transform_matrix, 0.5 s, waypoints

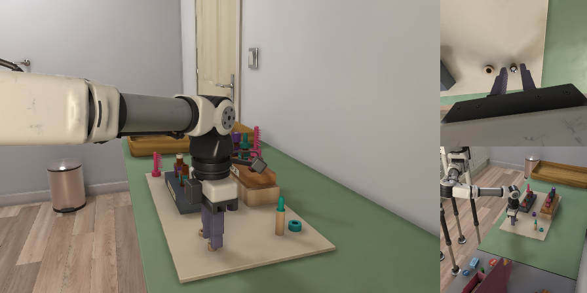R 713 -16 36, 0 0 -100, 37 -93 0, 27. Base. Camera 705 -551 355, 4 96 -27, 100 -4 0
matrix: 0.927 0.374 0.000 0.713 0.374 -0.927 0.001 -0.016 0.000 -0.001 -1.000 0.036; gripper: 0.027
base: 0.000 0.000 0.000

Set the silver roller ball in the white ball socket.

matrix: 0.924 0.382 0.000 0.713 0.382 -0.924 0.001 -0.016 0.000 -0.001 -1.000 0.036; gripper: 0.010
